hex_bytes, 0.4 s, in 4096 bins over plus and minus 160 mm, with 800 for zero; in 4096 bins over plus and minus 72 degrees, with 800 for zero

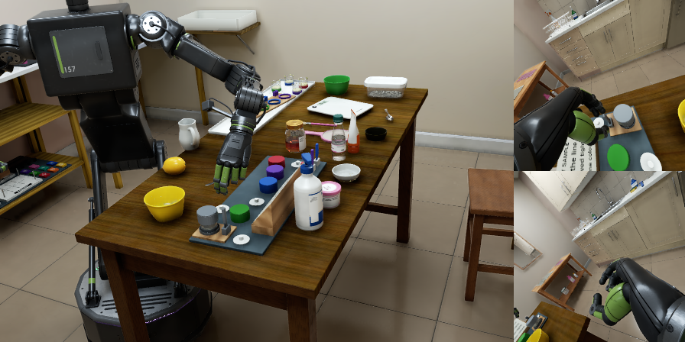R -759 599 1286, 90 26 -34, -36 1 -93, 9, tips 18 30 106, 18 65 108, 6 43 74, -10 40 66, -21 39 60. L -136 624 1175, -21 98 1, 22 4 98, 24, tips 15 -28 124, 23 -66 126, 6 -67 125, -10 -40 66, -21 -39 60. Base. Camera 1514, -4 45 89, 100 9 0

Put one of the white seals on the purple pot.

7FC80A802800800800E5C8008008008008008008008008008008008008008008005BE5E5A077EA75490ACFB8017BF7F18008187F080080D7F0800800800800800800800800800
